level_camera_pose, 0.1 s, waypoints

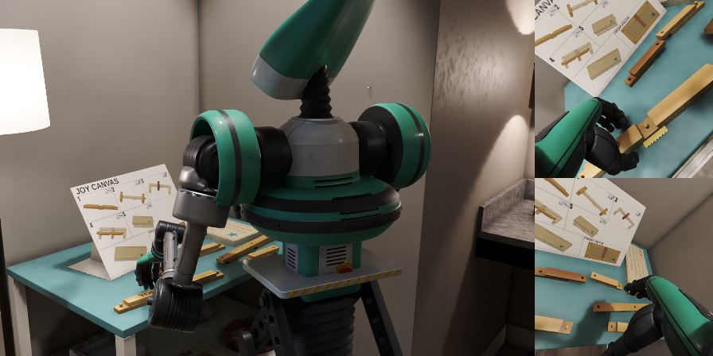R -105 473 1563, 0 100 0, -44 0 90, 96, tips 15 -12 123, 21 106 124, 4 106 125, -13 107 122, -28 104 102. L -289 648 1384, 1 100 0, 60 0 -80, 48, tips 15 -15 125, 21 -79 126, 4 -78 125, -12 -79 122, -28 -80 109. Base. Camera 676, 0 23 97, 100 -1 0
R474618641500600500456500590096t500500500i500500500m500500500r500500500l500500500 L428662596501600500560500420048t500500500i500500500m500500500r500500500l500500500 B500500500

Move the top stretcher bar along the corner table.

L428664596500600501560500420039t500496500i500506500m500505500r500505500l500505500
